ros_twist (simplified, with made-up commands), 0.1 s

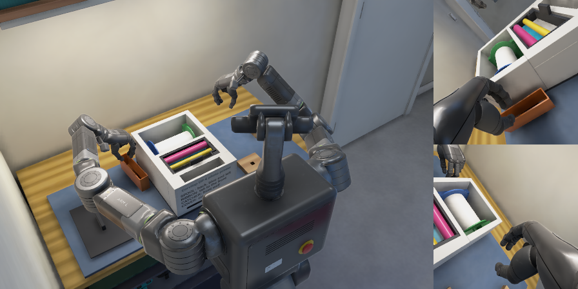R 546 -224 277, 3 -1 -100, 90 43 2, 32, tips 15 23 124, 24 71 126, 7 70 126, -10 40 66, -22 39 60. L 624 156 139, 1 -6 -100, -13 99 -6, 17, tips 15 -31 124, 24 -63 125, 6 -63 125, -10 -40 66, -21 -39 60. Base. Camera -500 436 1222, 63 -37 -68, -52 -85 -1

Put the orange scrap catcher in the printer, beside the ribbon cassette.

right_twist: {linear: {x: 0.000, y: 0.000, z: 0.000}, angular: {x: 0.00, y: 0.00, z: 0.00}}
right_gripper: {position: 0.032}
right_thumb: {thumb_x: 0.000, thumb_y: 0.000, thumb_z: 0.000}
right_index: {index_x: 0.000, index_y: 0.000, index_z: 0.000}
right_middle: {middle_x: 0.000, middle_y: 0.000, middle_z: 0.000}
right_ring: {ring_x: 0.000, ring_y: 0.000, ring_z: 0.000}
right_little: {little_x: 0.000, little_y: 0.000, little_z: 0.000}
left_twist: {linear: {x: 0.001, y: 0.000, z: -0.103}, angular: {x: 0.00, y: 0.00, z: 0.00}}
left_gripper: {position: 0.012}
left_thumb: {thumb_x: 0.000, thumb_y: -0.045, thumb_z: -0.012}
left_index: {index_x: 0.000, index_y: 0.013, index_z: -0.012}
left_middle: {middle_x: 0.000, middle_y: 0.020, middle_z: -0.012}
left_ring: {ring_x: 0.000, ring_y: 0.000, ring_z: 0.000}
left_little: {little_x: 0.000, little_y: 0.000, little_z: 0.000}
cmd_vel: {linear: {x: 0.000, y: 0.000}, angular: {z: 0.00}}
